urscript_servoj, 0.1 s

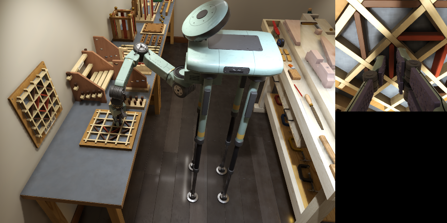R joints 37 109 -90 124 -82 84 -49, 616 155 52, 13 -7 -99, 71 70 4, 17. Torso joints 615. Base. Camera 189 1202 1133, 8 -73 -68, -99 -11 -1
servoj([0.6526, 1.8942, -1.5672, 2.1569, -1.4323, 1.4585, -0.8495])
rq_move(219)
set_torso([0.615])
set_base([0.000, 0.000, 0.0000])

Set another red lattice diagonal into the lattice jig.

servoj([0.6550, 1.8944, -1.5671, 2.1556, -1.4327, 1.4584, -0.8526])
rq_move(207)
set_base([0.000, 0.000, 0.0001])
